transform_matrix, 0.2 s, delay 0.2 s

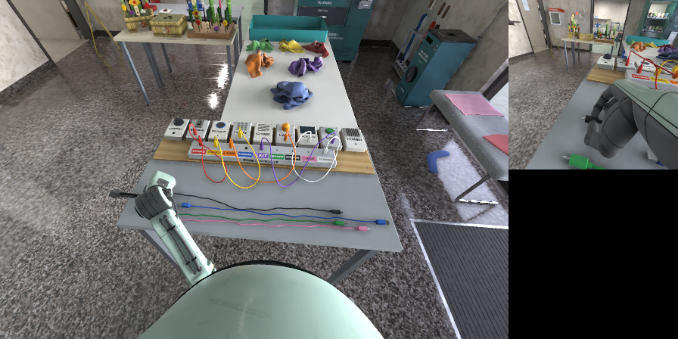R 490 427 13, 4 52 -86, 100 -4 2, 0, tips 22 41 128, 26 68 131, 8 53 78, -13 50 70. Base. Camera 106 9 678, 63 7 -77, 11 -99 0
matrix: 0.020 0.999 0.035 0.490 0.856 -0.036 0.516 0.427 0.517 0.020 -0.856 0.013; gripper: 0.000; thumb: 0.022 0.041 0.128; index: 0.026 0.068 0.131; middle: 0.008 0.053 0.078; ring: -0.013 0.050 0.070
base: 0.000 0.000 0.000

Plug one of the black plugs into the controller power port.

matrix: -0.087 0.993 0.081 0.498 0.940 0.055 0.338 0.343 0.331 0.105 -0.938 0.049; gripper: 0.001; thumb: 0.024 0.051 0.123; index: 0.027 0.058 0.125; middle: 0.008 0.054 0.076; ring: -0.013 0.052 0.068
